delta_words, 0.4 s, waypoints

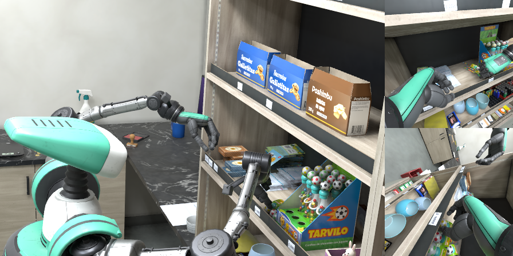R 247 715 1599, 53 82 20, -38 1 93, 17, tips 14 24 124, 15 70 126, 6 43 74, -10 40 66, -22 39 60. L 85 621 1789, 37 81 -46, -93 30 -22, 5, tips 15 -37 125, 21 -57 125, 4 -57 125, -13 -57 122, -28 -60 109. Base. Camera 745, 2 30 95, 100 -5 0

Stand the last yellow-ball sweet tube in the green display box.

R right 2 down 5 away 6 open 1t500500500i500501500m500500500r500500500l501500499 L away 1 open 1t500500500i500500500m500500500r500500500l500500500 B500500500
